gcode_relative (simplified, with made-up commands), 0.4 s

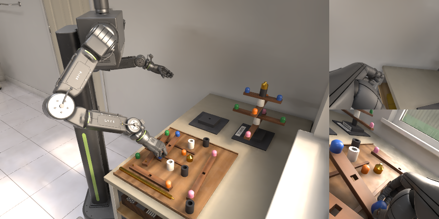R 285 -326 45, 16 19 -97, 91 -42 7, 14, tips 13 24 104, 19 50 104, 4 51 104, -8 36 47, -19 35 43. L 367 260 201, 61 -61 -50, -63 -76 15, 81, tips 13 10 103, 18 -89 104, 3 -90 105, -11 -90 102, -24 -88 86. Base. Camera 257 -1151 742, 5 87 -49, 100 -6 -1

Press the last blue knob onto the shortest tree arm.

T1 G91 G1 X1.6 Y0.6 Z15.3 A-5.5 B4.7 C-0.1 S0.4
T1 M100 (thumb) -2.7 -7.7 11.0
T1 M100 (index) 0.6 5.7 4.8
T1 M100 (middle) 0.2 4.5 5.2
T2 G91 G1 X0.7 Y-0.2 Z-0.2
